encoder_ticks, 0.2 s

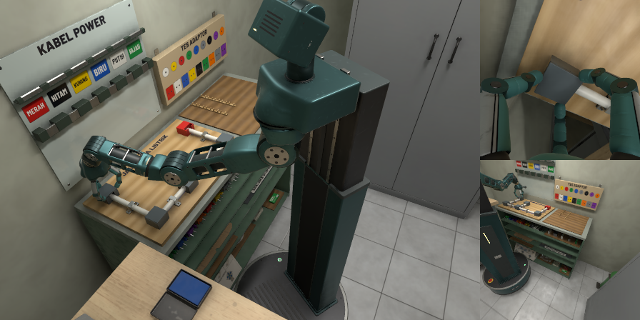R joints 43 59 49 -12 -69 -163, 527 -455 914, -1 -1 -100, -50 87 -1, 60, tips 0 -37 152, 34 20 152, -34 19 152. Torso joints 613. Base. Camera 478 546 1823, -33 -65 -68, -86 50 -6
2540,2714,2603,1907,1264,193,60,0,-37,152,34,20,152,-34,19,152,613,0,0,2048

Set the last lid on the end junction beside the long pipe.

2541,2715,2598,1907,1268,193,62,0,-39,152,35,20,152,-35,20,152,613,0,0,2048
